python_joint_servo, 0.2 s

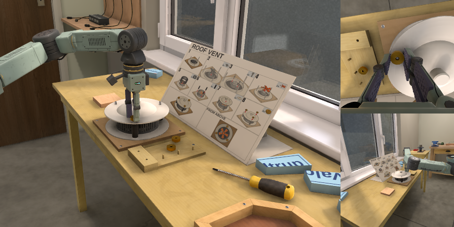R joints -40 101 79 103 77 98 123, 700 -106 100, -1 0 -100, 13 99 0, 28. Torso joints 580. Base. Camera 264 -1075 568, 47 79 -40, 86 -50 1
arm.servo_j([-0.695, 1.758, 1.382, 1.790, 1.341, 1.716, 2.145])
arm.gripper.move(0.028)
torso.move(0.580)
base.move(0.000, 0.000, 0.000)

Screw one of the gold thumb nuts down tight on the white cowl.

arm.servo_j([-0.698, 1.739, 1.366, 1.798, 1.358, 1.727, 2.628])
arm.gripper.move(0.016)
